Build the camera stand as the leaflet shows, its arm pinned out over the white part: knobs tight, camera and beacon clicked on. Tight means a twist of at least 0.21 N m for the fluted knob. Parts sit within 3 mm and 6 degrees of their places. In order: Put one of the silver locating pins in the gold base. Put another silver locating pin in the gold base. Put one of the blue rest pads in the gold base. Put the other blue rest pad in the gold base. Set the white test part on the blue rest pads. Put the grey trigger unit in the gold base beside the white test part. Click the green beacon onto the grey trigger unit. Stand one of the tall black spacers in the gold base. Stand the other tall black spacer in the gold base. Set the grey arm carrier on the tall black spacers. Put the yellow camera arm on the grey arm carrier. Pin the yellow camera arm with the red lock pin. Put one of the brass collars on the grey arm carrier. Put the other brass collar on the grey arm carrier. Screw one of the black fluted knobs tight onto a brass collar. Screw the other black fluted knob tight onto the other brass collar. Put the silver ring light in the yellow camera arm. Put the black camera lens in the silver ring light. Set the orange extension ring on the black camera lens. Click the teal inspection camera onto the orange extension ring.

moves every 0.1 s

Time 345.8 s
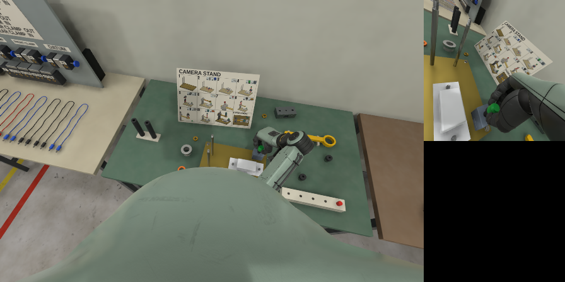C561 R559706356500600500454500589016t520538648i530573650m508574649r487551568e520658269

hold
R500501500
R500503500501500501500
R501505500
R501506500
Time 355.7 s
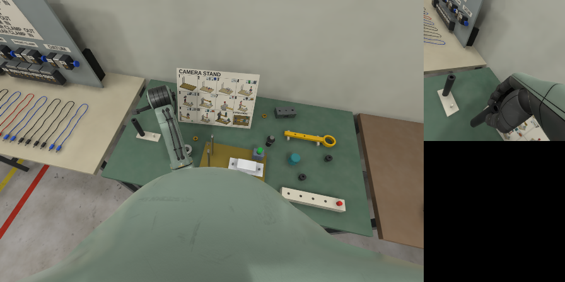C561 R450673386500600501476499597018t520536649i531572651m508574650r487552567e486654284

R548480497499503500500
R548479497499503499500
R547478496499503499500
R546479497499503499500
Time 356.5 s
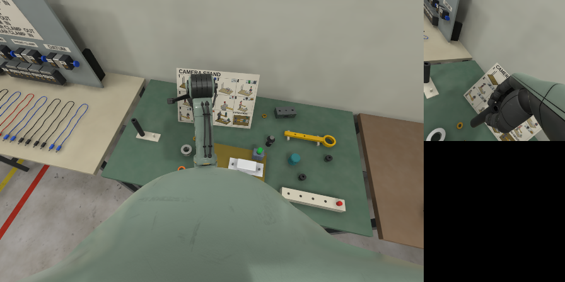C561 R483659383499600501483499599018t520536649i531572651m508574650r487552567e497655286

hold
hold
hold
B499500501
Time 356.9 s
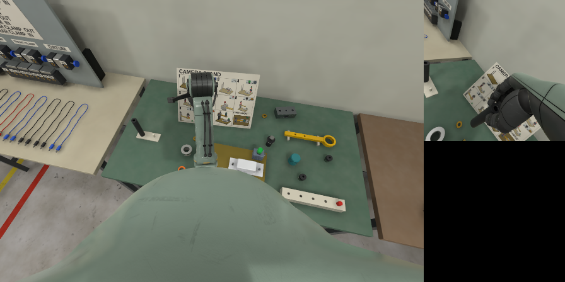C561 R483658383500600500483500599018t520536649i531572651m508574650r487552567e497654287

B494500508
B485500522
B476499535
R498498496 B469499545
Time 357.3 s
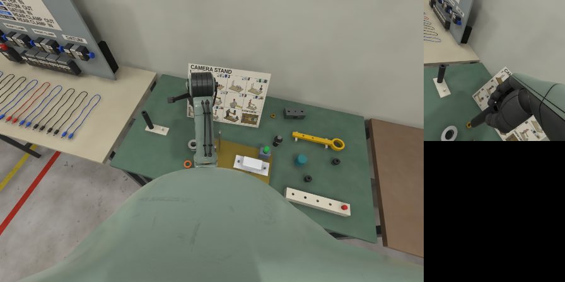C561 R483659383500600500483500599018t520536649i531572651m508574650r487552567e498654288

B466499548
R500499498 B466499548
B470499544
B477499534
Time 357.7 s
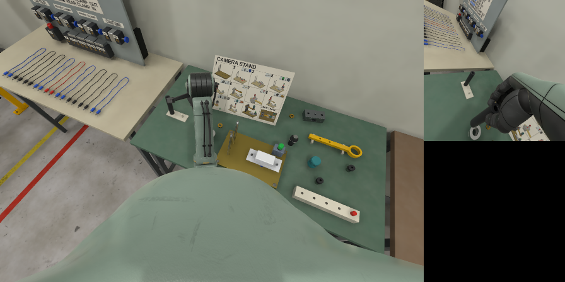C561 R483658384500600500483500599018t520536649i531572651m508574650r487552567e498654289

B487500519
hold
R502501503
hold
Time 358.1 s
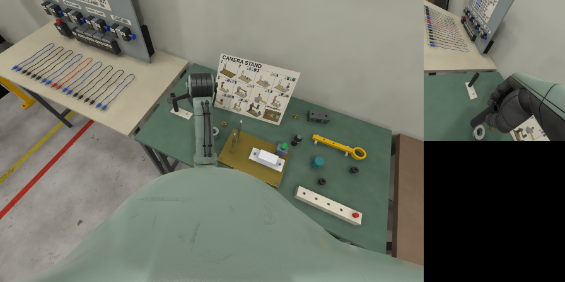C561 R483659383500600500483500599018t520536649i531572651m508574650r487552567e497654286

hold
hold
R509494497 B500500500
R521490498500501500500
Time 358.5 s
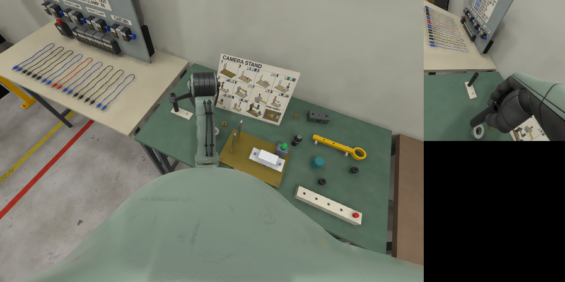C561 R486657383500600500483500599018t520536649i531572651m508574650r487552567e498654288

R534486499500502500500
R543482498500503500500
R547480496500503500500
R548480495500503500500
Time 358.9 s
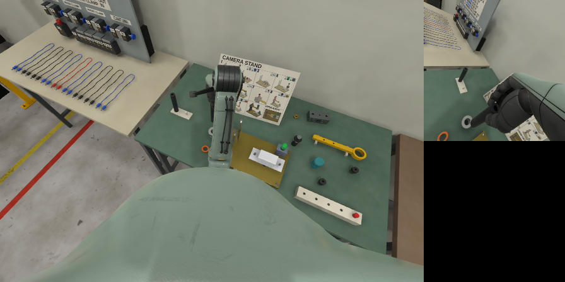C561 R504649381500600501487499599018t520536649i531572651m508574650r487552567e504653290

R549482495500503500500
R549483496500503500500
R548487497499503499500
R545489497499503499500
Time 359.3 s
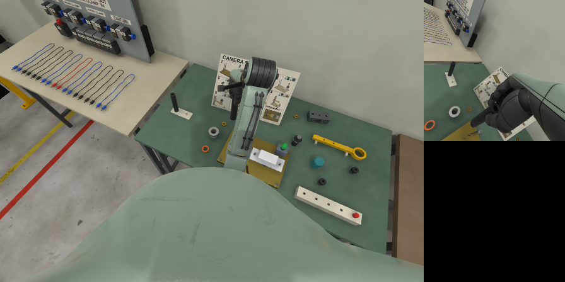C561 R526643380500600500492500600018t520536649i531572651m508574650r487552567e514649294

R534494497
R522499498500502500500
R510501499
hold
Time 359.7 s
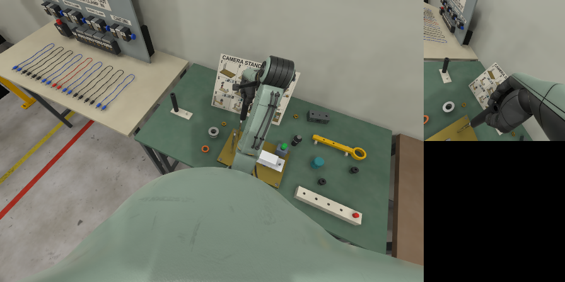C561 R534642379499600500494500600018t520536649i531572651m508574650r487552567e519648295

R499500500500500499500
hold
hold
hold
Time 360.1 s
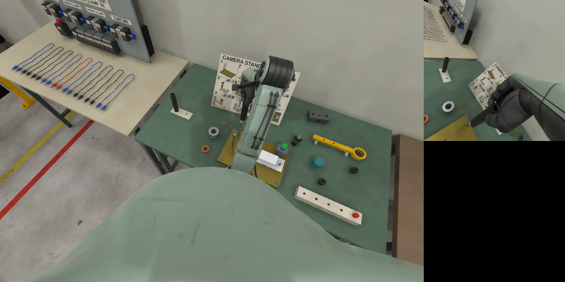C561 R534642379500600500494500600018t520536649i531572651m508574650r487552567e519648295

hold
hold
R500502500
R500504500
R500505500501500501500
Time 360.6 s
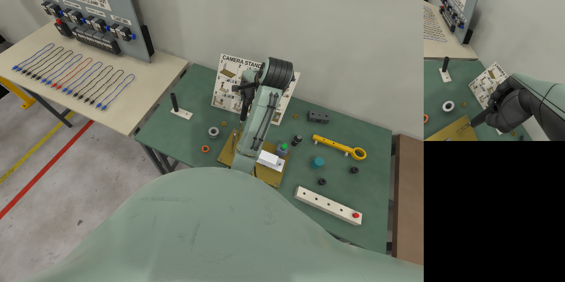C561 R534643379500600501494499600018t520536649i531572651m508574650r487552567e519649295

R499505500
R499505499501500501500
R500505499501500501500
R500506500
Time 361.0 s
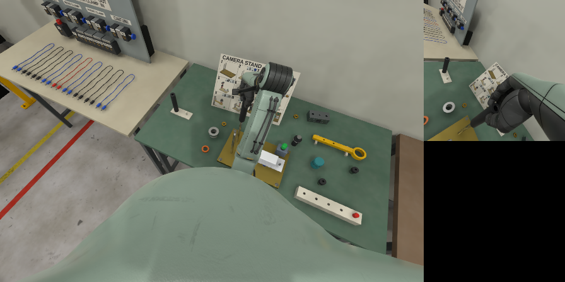C561 R534646379498600502494498600018t520536649i531572651m508574650r487552567e518650292

R500506500
R500505500
R500505500
R500505500
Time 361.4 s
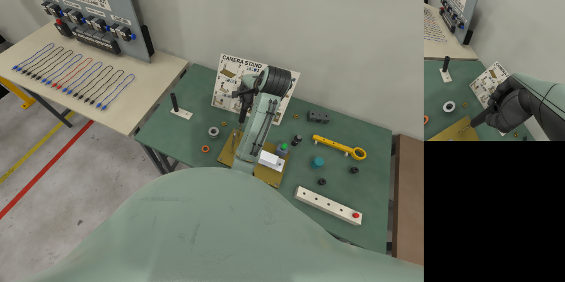C561 R534649379498600502494498600018t520536649i531572651m508574650r487552567e518651291

R500505500
R500505500
R500505499
R500505499
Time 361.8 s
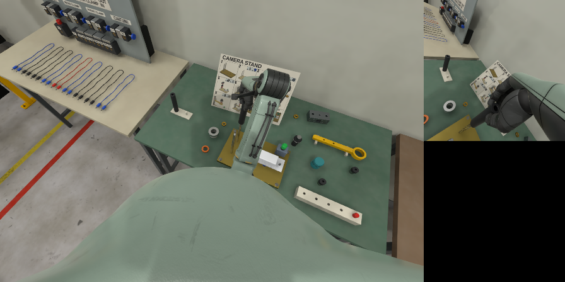C561 R534651379498600502494498600018t520536649i531572651m508574650r487552567e517652289

R500505500
R500505500
R500503500
Rt501518495i498489496m500491496
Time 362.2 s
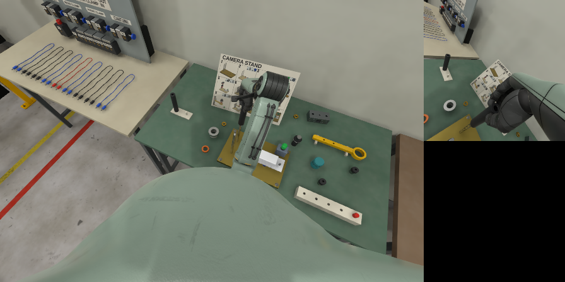C561 R534653379498600502494498600018t520536649i531572651m508574650r487552567e517652288

hold
hold
R500510500
R500521500
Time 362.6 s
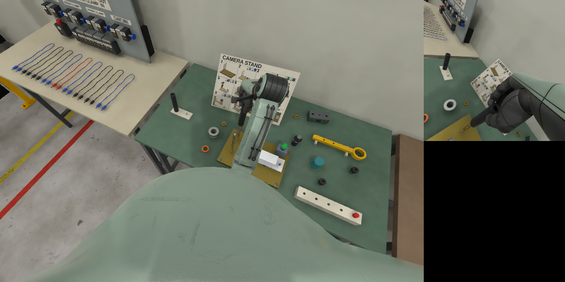C561 R534656379498600502494498600018t519535649i531571650m508574650r487552567e516653287

R499531499
R499536499
R500539500
R500540500t503519494
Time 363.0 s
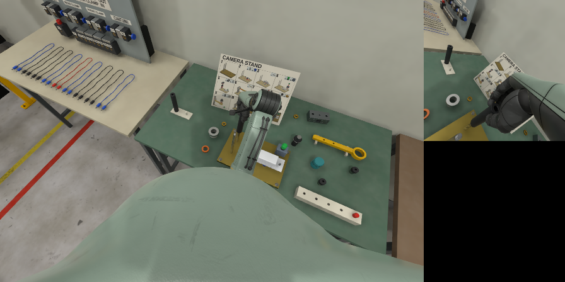C561 R534672379498600502494498600018t519535649i531571650m508574650r487552567e513656280

R500540499
R500539499
R500539499
R500538499
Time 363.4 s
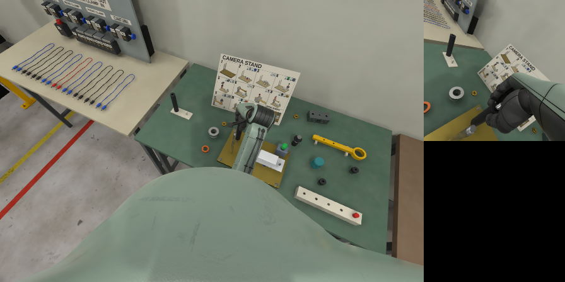C561 R534690379498600502494498600018t519536649i531571650m508574650r487552567e511658273

R500530499
R500521499
R500510500
hold
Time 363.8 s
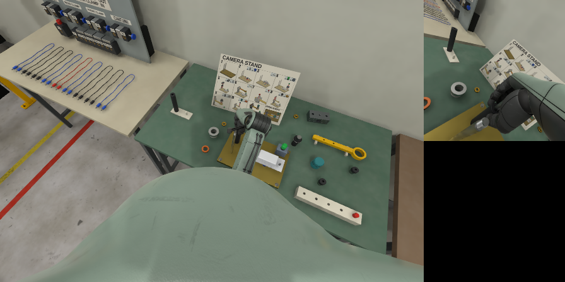C561 R534697379498600502494498600018t519536649i531571650m508574650r487552567e509659271

R500501499
hold
Rt502514496i498492497m500493497
Rt501505499i499497499m500498499
Rt500499500i500501500m500501500
R500500500
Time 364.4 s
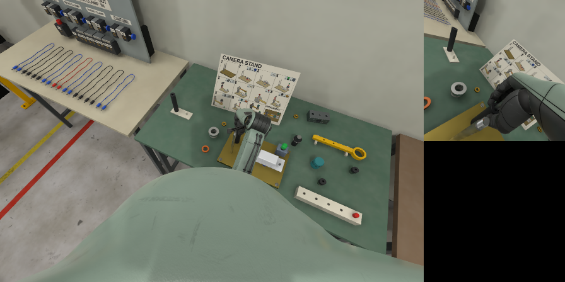C561 R534697379498600502494498600021t519534649i532573650m508576650r487552567e509659270

Rt500499500
Rt500499500i500501500m500501500
Rt500497500i500503500m500503500
Rt500493500i500509500m500507500r500498503
Rt500491500i499514499m500509500r500497507
Rt500495500i499509500m500506500r500497508
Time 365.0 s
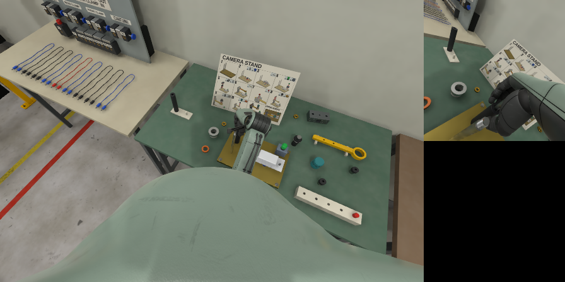C561 R534697379498600502494498600036t519527649i531582650m508583650r487550571e509659270

Rt500499500r500499507
R500498500r500500505
R500488500t500497500i500503500m500504500r500500504
R500477500t500494500i500505500m500506500
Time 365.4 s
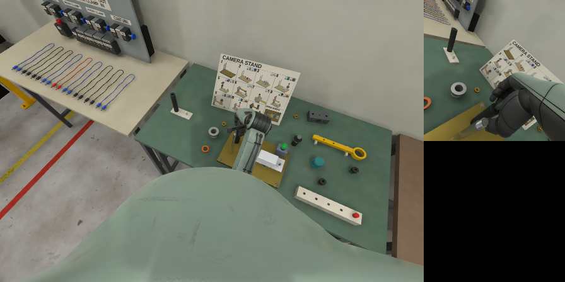C561 R534695379498600502494498600042t519526649i531587650m508587650r487549579e509659271

R500466500
R499459501
R495459504
R487465508
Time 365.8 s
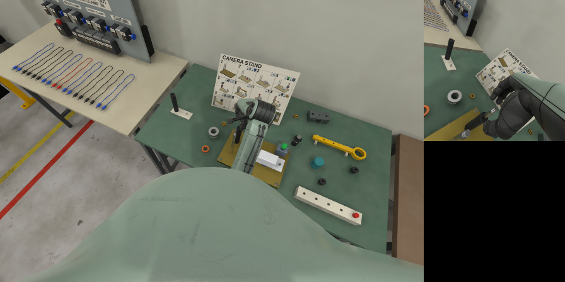C561 R533679379498600503494497600052t519520649i531591650m508591650r487549580e511658276

R473481517
R460498525
R453506529
R453507530500499499500
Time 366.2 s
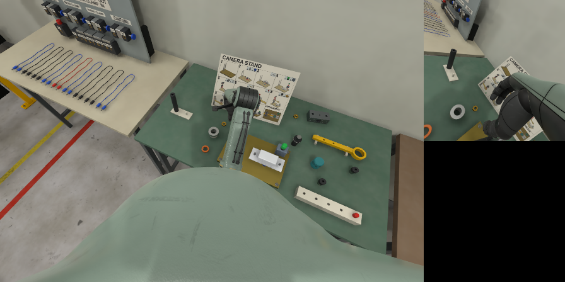C561 R518675389498600502494498600052t519520649i531591650m508592650r487549580e508656283

R454507529
R454508529500500500500
R454508529
R453507529
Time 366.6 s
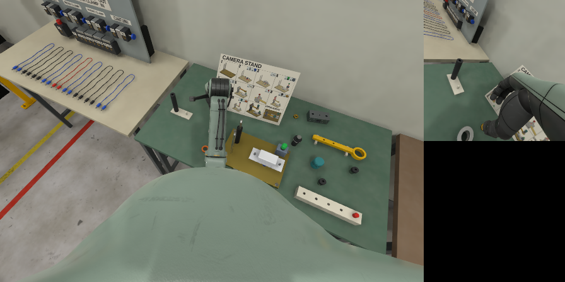C561 R497679402499600500494500600052t519520649i531591650m508592650r487549580e501652292

R454507529
R454507529
R454506529
R453506529
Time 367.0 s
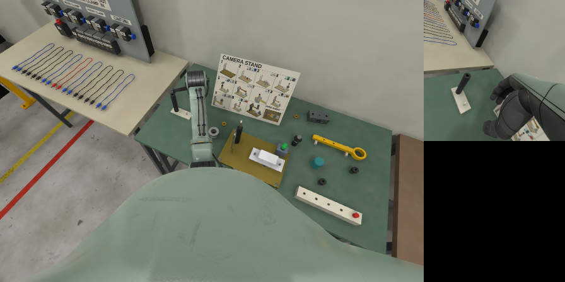C561 R477682415500600500494500600052t519520649i531591650m508592650r487549580e493646302

R454506529501500500500
R454506529
R457506528501500500500
R461507525
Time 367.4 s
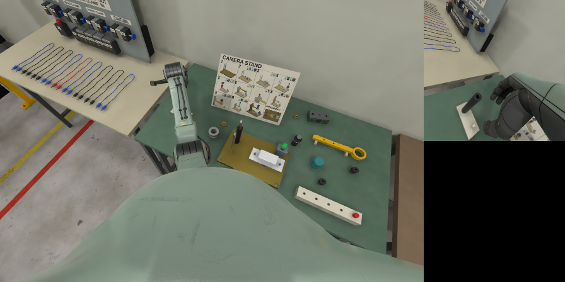C561 R457685427500600499494501600052t519520649i531591650m508592650r487549580e483635314

R470508519501499500500
R479508513
R490506507
hold
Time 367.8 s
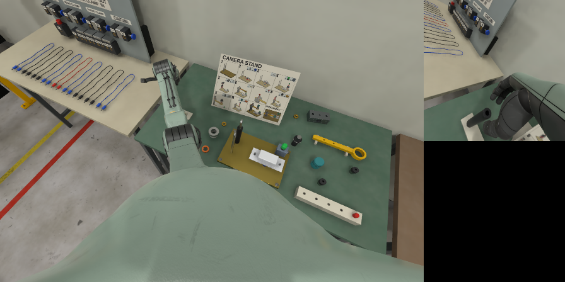C561 R447688433501600500493500600052t519520649i531591650m508592650r487549580e478626321

hold
hold
hold
hold
hold
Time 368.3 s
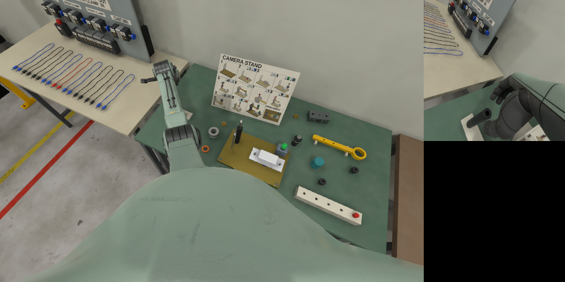C561 R447688434500600500493500600052t519520649i531591650m508592650r487549580e478627321

R501506501500501500500t501505500i500496500m500497500
R501513501t501507500i500494500m500495500
R501519501i500494500m500495500
R501521501t500504500i500493500m500495500
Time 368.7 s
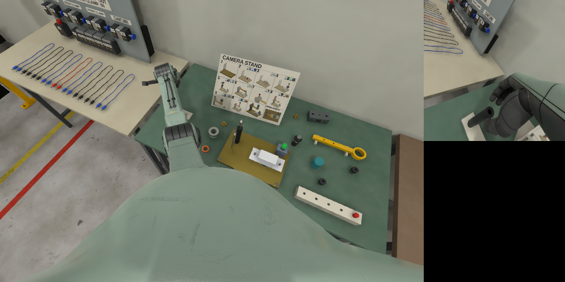C561 R447693434500600500494500600041t520526649i531586650m508587650r487549580e477626322

R501518501t500504500i500493500m500495500
R500513500500500500500i500493500m500495500
R500506500t500504500i500493500m500495500
Rt500504500i500493500m500495500
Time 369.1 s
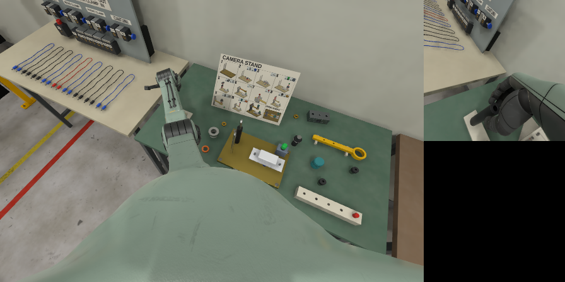C561 R447699434500600500494500600030t520530649i531577651m508581650r487549580e477624324

Rt499504500i500493500m500495500
Rt499505500i500493499m500494500
Rt500500499i500498499m500494500
Rt501500500m500494500
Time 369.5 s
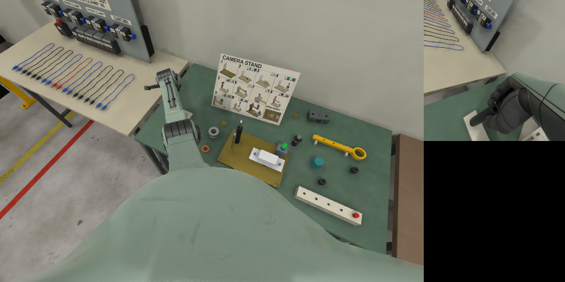C561 R447699434500600500494500600022t519532649i531572651m508574650r487549580e477624324

Rm500494499
Rt501507499i499496499m500499499
Rt501514497i499493498m500498498r500500497
Rt501517496i499492498m500497498r500500496
